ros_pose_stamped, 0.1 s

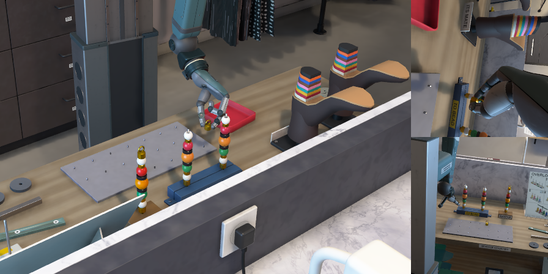R 529 -8 101, 51 -50 -70, 71 71 0, 4, tips 15 33 124, 16 59 126, 6 44 66. Base. Camera 1838 -828 1048, -72 44 -54, 50 86 4
pose: {position: {x: 0.5294, y: -0.0083, z: 0.1012}, orientation: {x: 0.352, y: 0.851, z: -0.148, w: 0.360}}
gripper: {position: 0.0043}
thumb: {thumb_x: 0.0152, thumb_y: 0.0326, thumb_z: 0.1240}
index: {index_x: 0.0158, index_y: 0.0594, index_z: 0.1255}
middle: {middle_x: 0.0063, middle_y: 0.0443, middle_z: 0.0664}
base: {forward: 0.0000, left: 0.0000, turn_left: 0.000}

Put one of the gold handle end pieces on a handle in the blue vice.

pose: {position: {x: 0.5570, y: -0.0123, z: 0.1501}, orientation: {x: 0.354, y: 0.850, z: -0.149, w: 0.360}}
gripper: {position: 0.0000}
thumb: {thumb_x: 0.0162, thumb_y: 0.0416, thumb_z: 0.1220}
index: {index_x: 0.0168, index_y: 0.0514, index_z: 0.1225}
middle: {middle_x: 0.0063, middle_y: 0.0443, middle_z: 0.0634}
base: {forward: -0.0001, left: 0.0000, turn_left: 0.000}
